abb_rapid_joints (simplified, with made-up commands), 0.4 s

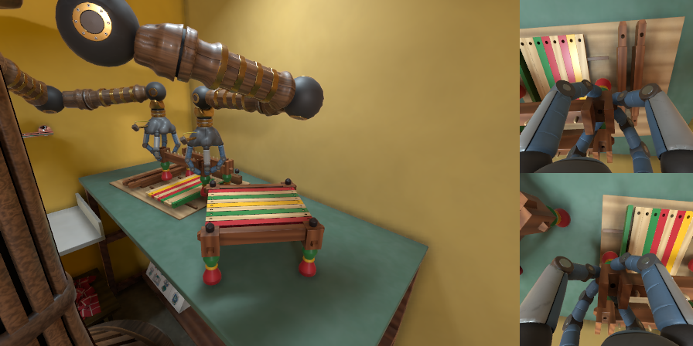R joints 54 75 -103 124 71 -88 41, 533 -184 148, 0 0 -100, 85 52 0, 32, tips 0 -24 172, 33 -9 176, -11 27 173, -21 -7 170. L joints 38 65 -89 108 66 -98 2, 618 90 150, 0 0 -100, -41 91 0, 34, tips 0 25 172, 33 9 176, -10 -29 173, -21 7 170. Torso joints 387. Base. Camera -311 -667 517, 89 27 -37, 31 -95 3
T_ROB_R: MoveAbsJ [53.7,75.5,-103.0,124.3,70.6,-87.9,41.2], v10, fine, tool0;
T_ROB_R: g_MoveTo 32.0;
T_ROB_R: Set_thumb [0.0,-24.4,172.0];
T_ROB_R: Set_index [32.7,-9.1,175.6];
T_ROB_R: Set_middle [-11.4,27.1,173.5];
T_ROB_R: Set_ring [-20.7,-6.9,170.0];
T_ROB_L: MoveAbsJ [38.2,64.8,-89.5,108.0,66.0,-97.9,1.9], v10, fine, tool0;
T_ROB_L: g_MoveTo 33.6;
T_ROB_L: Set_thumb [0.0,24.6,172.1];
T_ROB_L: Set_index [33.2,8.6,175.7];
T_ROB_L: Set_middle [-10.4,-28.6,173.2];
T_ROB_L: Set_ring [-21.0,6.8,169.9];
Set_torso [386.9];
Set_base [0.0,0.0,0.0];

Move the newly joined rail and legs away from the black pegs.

T_ROB_R: MoveAbsJ [52.0,78.3,-97.9,122.1,76.0,-89.5,39.7], v150, fine, tool0;
T_ROB_R: g_MoveTo 17.2;
T_ROB_R: Set_thumb [0.0,-13.0,165.5];
T_ROB_R: Set_index [-0.4,-0.7,155.6];
T_ROB_R: Set_middle [0.3,-1.7,155.5];
T_ROB_R: Set_ring [-3.7,-1.9,160.0];
T_ROB_L: MoveAbsJ [35.9,67.7,-84.9,105.3,69.6,-100.0,0.4], v150, fine, tool0;
T_ROB_L: g_MoveTo 18.5;
T_ROB_L: Set_thumb [0.0,14.5,166.8];
T_ROB_L: Set_index [0.2,1.3,156.6];
T_ROB_L: Set_middle [0.5,-0.6,157.1];
T_ROB_L: Set_ring [-3.1,1.0,159.8];
